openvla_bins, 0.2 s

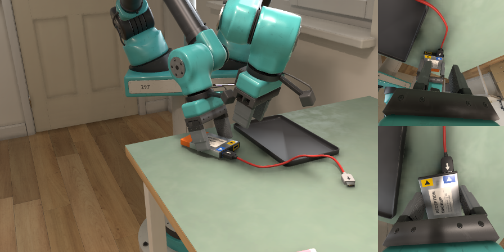R 60 32 1050, 31 94 12, -66 31 -69, 74. L 126 -22 928, -20 80 57, -67 32 -67, 40. Camera 465, -4 -92 -39

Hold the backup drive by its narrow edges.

128 132 129 128 128 128 163 133 117 117 128 128 128 108
